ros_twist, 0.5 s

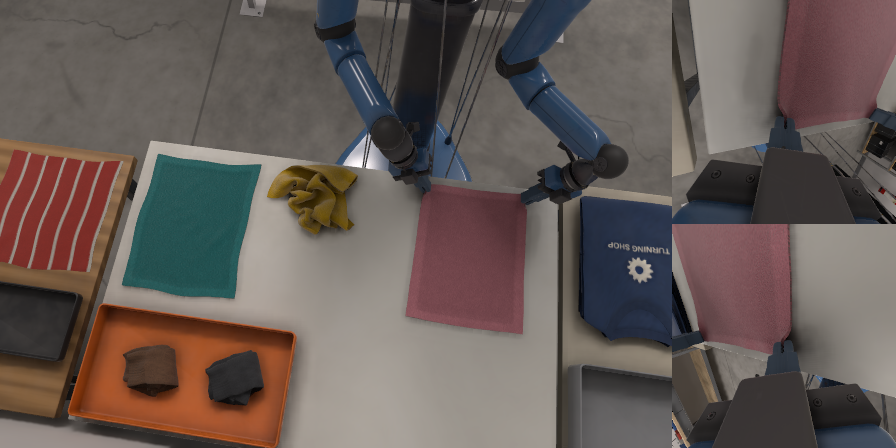R 313 17 864, 14 52 -84, 9 -85 -51, 3. L 310 278 865, 9 -47 -88, -5 -88 47, 3. Base. Camera 833 -123 2039, -31 -6 -95, -14 99 -1

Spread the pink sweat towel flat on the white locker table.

right_twist: {linear: {x: 0.000, y: 0.000, z: 0.000}, angular: {x: 0.00, y: 0.00, z: -0.01}}
right_gripper: {position: 0.016}
left_twist: {linear: {x: 0.000, y: 0.000, z: 0.000}, angular: {x: 0.00, y: 0.00, z: 0.00}}
left_gripper: {position: 0.016}
cmd_vel: {linear: {x: 0.000, y: 0.000}, angular: {z: 0.000}}
